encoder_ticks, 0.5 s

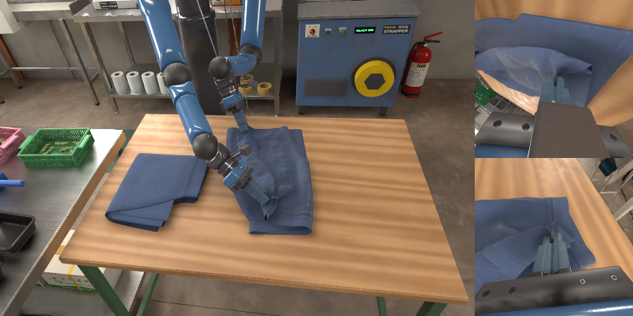R joints 6 41 43 47 -45 96, 812 -172 54, 70 45 -55, 68 -65 34, 4. L joints -47 14 100 -27 -93 -85, 498 -77 66, 55 8 -83, -70 58 -41, 4. Torso joints 632. Base. Camera 1378 -464 786, -69 27 -67, 43 90 -8
2111,2513,2542,2579,1537,3138,4,1518,2209,3191,1737,988,1086,4,632,0,0,2048

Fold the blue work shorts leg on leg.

2066,2516,2591,2503,1577,3241,2,1624,2183,3315,1813,1000,983,2,632,0,0,2048
